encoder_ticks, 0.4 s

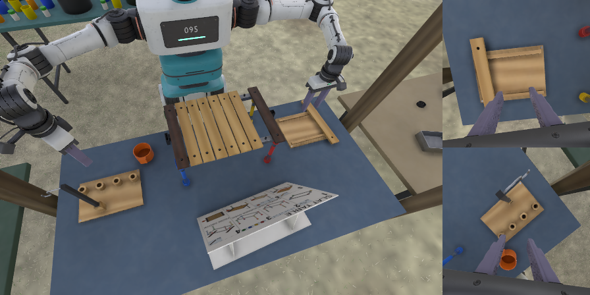R joints 89 64 -70 85 88 -109 68, 474 -433 253, -1 0 -100, -74 -68 1, 46. L joints 84 88 -85 106 90 -89 23, 373 474 149, 1 0 -100, 8 -100 0, 56. Torso joints 387. Base. Camera 880 -90 854, -48 15 -86, 25 97 3
3062,2776,1248,3010,3048,805,2817,46,3004,3050,1086,3258,3069,1033,2312,56,387,0,0,2048

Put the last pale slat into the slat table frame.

3062,2776,1247,3010,3048,805,2817,46,2927,3076,1045,3114,3063,1154,2143,56,387,0,0,2048
